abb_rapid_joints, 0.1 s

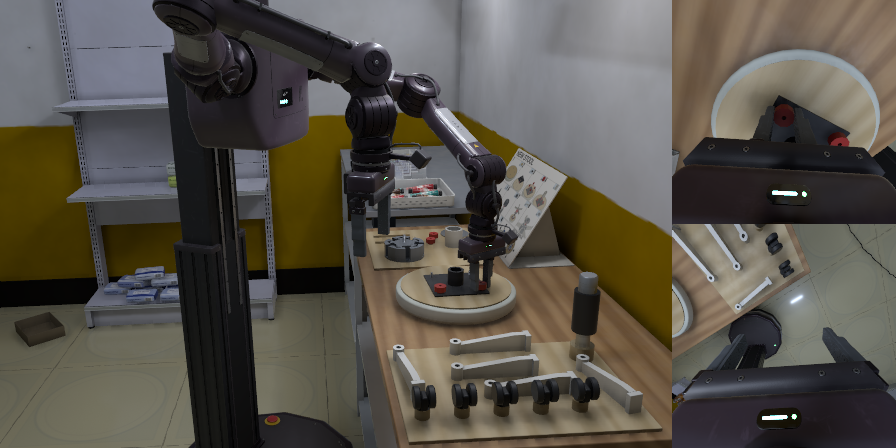R joints -43 126 31 112 -64 17 139, 442 -321 337, 0 0 -100, 0 -100 0, 110. L joints 70 21 -110 55 -57 -1 -91, 542 178 66, 0 0 -100, -63 -78 0, 27. Torso joints 849. Base. Camera 797 -1302 693, -38 88 -30, 92 39 -3
T_ROB_R: MoveAbsJ [-43.3,126.3,31.4,112.0,-63.8,17.0,138.7], vmax, fine, tool0;
T_ROB_R: g_MoveTo 110.0;
T_ROB_L: MoveAbsJ [70.1,20.5,-110.3,55.3,-57.1,-1.0,-90.9], vmax, fine, tool0;
T_ROB_L: g_MoveTo 26.9;
Set_torso [849.4];
Set_base [0.0,0.0,0.0];

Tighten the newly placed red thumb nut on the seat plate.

T_ROB_R: MoveAbsJ [-43.4,126.4,31.4,111.9,-63.8,17.0,138.7], vmax, fine, tool0;
T_ROB_L: MoveAbsJ [73.3,19.1,-118.0,56.4,-53.3,3.8,-113.7], vmax, fine, tool0;
T_ROB_L: g_MoveTo 0.0;
Set_base [0.0,-0.2,0.0];
